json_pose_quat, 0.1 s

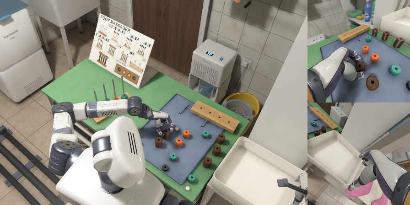R 354 -518 272, 0 0 -100, 100 0 0, 96, tips 15 -12 123, 21 106 124, 4 106 125, -13 107 122, -28 104 102. L 513 45 48, -23 -45 -87, -89 46 0, 29, tips 15 -23 124, 24 -67 125, 6 -68 125, -10 -40 65, -21 -39 58. Base. Camera -203 -269 1186, 57 31 -76, 48 -88 0
{"right": {"position": [0.354, -0.518, 0.272], "rotation": [0.000, -0.707, -0.707, 0.000], "gripper": 0.096, "thumb": [0.015, -0.012, 0.123], "index": [0.021, 0.106, 0.124], "middle": [0.004, 0.106, 0.125], "ring": [-0.013, 0.107, 0.122], "little": [-0.028, 0.104, 0.102]}, "left": {"position": [0.513, 0.045, 0.048], "rotation": [0.220, 0.504, -0.824, 0.137], "gripper": 0.029, "thumb": [0.015, -0.023, 0.124], "index": [0.024, -0.067, 0.125], "middle": [0.006, -0.068, 0.125], "ring": [-0.010, -0.040, 0.065], "little": [-0.021, -0.039, 0.058]}, "base": [0.000, 0.000, 0.000]}

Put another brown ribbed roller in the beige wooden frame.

{"left": {"position": [0.513, 0.046, 0.064], "gripper": 0.014, "thumb": [0.016, -0.034, 0.122], "index": [0.024, -0.062, 0.124], "middle": [0.006, -0.064, 0.124], "ring": [-0.010, -0.040, 0.062], "little": [-0.020, -0.040, 0.055]}}
